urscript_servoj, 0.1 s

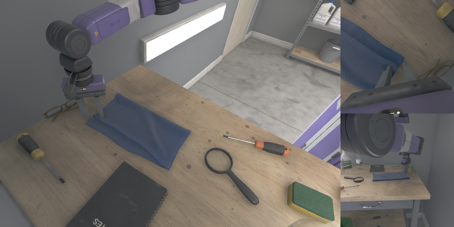R joints -52 78 -87 42 -100 83 -49, 524 656 18, -1 0 -100, 61 80 -1, 36. Torso joints 485. Camera 81 865 499, 37 -58 -72, -79 -60 8
servoj([-0.9081, 1.3635, -1.5208, 0.7244, -1.7392, 1.4494, -0.8532])
rq_move(172)
set_torso([0.485])

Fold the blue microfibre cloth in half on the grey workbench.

servoj([-0.9015, 1.3619, -1.5266, 0.7436, -1.7469, 1.4450, -0.8400])
rq_move(179)
